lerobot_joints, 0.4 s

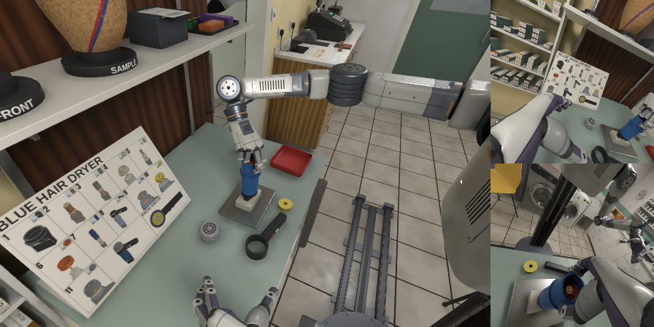R joints 85 11 -91 40 122 -103 -117, 600 -94 190, 0 1 -100, -85 53 0, 53, tips 16 12 124, 24 80 125, 6 79 126, -10 43 56, -22 42 51. L joints -13 27 28 131 68 -65 44, 449 276 233, 30 -82 -49, -94 -34 0, 96, tips 15 12 123, 21 -106 124, 4 -106 125, -13 -107 122, -28 -104 102. Torso joints 800. Base. Camera 364 458 688, 32 -70 -64, -90 -44 3
{"right_j1.pos": 85.4, "right_j2.pos": 11.4, "right_j3.pos": -91.4, "right_j4.pos": 39.7, "right_j5.pos": 121.7, "right_j6.pos": -103.0, "right_j7.pos": -117.3, "right_grip.pos": 55, "right_thumb_x.pos": 15.7, "right_thumb_y.pos": 12.0, "right_thumb_z.pos": 124.4, "right_index_x.pos": 24.3, "right_index_y.pos": 79.9, "right_index_z.pos": 125.3, "right_middle_x.pos": 6.2, "right_middle_y.pos": 79.5, "right_middle_z.pos": 125.6, "right_ring_x.pos": -10.5, "right_ring_y.pos": 43.3, "right_ring_z.pos": 56.2, "right_little_x.pos": -22.1, "right_little_y.pos": 42.1, "right_little_z.pos": 51.2, "left_j1.pos": -13.0, "left_j2.pos": 27.1, "left_j3.pos": 27.9, "left_j4.pos": 131.0, "left_j5.pos": 68.1, "left_j6.pos": -65.1, "left_j7.pos": 44.1, "left_grip.pos": 100, "left_thumb_x.pos": 15.0, "left_thumb_y.pos": 12.0, "left_thumb_z.pos": 123.1, "left_index_x.pos": 21.1, "left_index_y.pos": -105.7, "left_index_z.pos": 124.2, "left_middle_x.pos": 4.0, "left_middle_y.pos": -106.2, "left_middle_z.pos": 125.3, "left_ring_x.pos": -12.6, "left_ring_y.pos": -106.9, "left_ring_z.pos": 121.5, "left_little_x.pos": -28.2, "left_little_y.pos": -104.4, "left_little_z.pos": 102.2, "t1.pos": 800.3, "forward.pos": 0.0, "left.pos": 0.0, "turn_left.pos": 0.0}

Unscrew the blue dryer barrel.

{"right_j1.pos": 86.5, "right_j2.pos": 11.3, "right_j3.pos": -94.4, "right_j4.pos": 40.0, "right_j5.pos": 123.8, "right_j6.pos": -102.2, "right_j7.pos": -117.8, "right_grip.pos": 72, "right_thumb_x.pos": 15.5, "right_thumb_y.pos": 4.4, "right_thumb_z.pos": 124.5, "right_index_x.pos": 24.2, "right_index_y.pos": 87.2, "right_index_z.pos": 125.5, "right_middle_x.pos": 6.2, "right_middle_y.pos": 87.9, "right_middle_z.pos": 125.6, "right_ring_x.pos": -10.5, "right_ring_y.pos": 42.3, "right_ring_z.pos": 59.3, "right_little_x.pos": -22.1, "right_little_y.pos": 41.1, "right_little_z.pos": 54.2, "left_j1.pos": -13.0, "left_j2.pos": 27.2, "left_j3.pos": 27.9, "left_j4.pos": 131.0, "left_j5.pos": 68.1, "left_j6.pos": -65.1, "left_j7.pos": 44.2, "left_grip.pos": 100, "left_thumb_x.pos": 15.0, "left_thumb_y.pos": 12.0, "left_thumb_z.pos": 123.1, "left_index_x.pos": 21.1, "left_index_y.pos": -105.6, "left_index_z.pos": 124.2, "left_middle_x.pos": 4.0, "left_middle_y.pos": -106.2, "left_middle_z.pos": 125.3, "left_ring_x.pos": -12.6, "left_ring_y.pos": -106.9, "left_ring_z.pos": 121.5, "left_little_x.pos": -28.2, "left_little_y.pos": -104.4, "left_little_z.pos": 102.2, "t1.pos": 799.8, "forward.pos": 0.0, "left.pos": -0.2, "turn_left.pos": 0.0}
